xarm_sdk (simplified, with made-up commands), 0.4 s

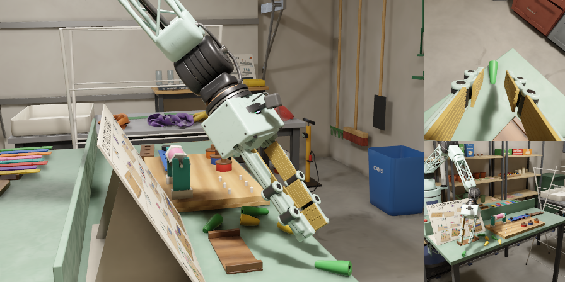R 1098 -123 84, 43 -47 -77, -74 -68 0, 44. Base. Camera 793 -897 396, 18 96 -20, 98 -18 -2
arm.set_servo_cartesian([1097.9, -122.6, 84.1, 179.8, -39.8, -47.3])
arm.set_gripper_position(211)
base.move(0.0, 0.0, 0.0)

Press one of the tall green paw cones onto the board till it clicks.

arm.set_servo_cartesian([1115.6, -140.9, 57.7, 180.4, -40.2, -42.7])
arm.set_gripper_position(177)
base.move(0.0, 0.1, 0.0)
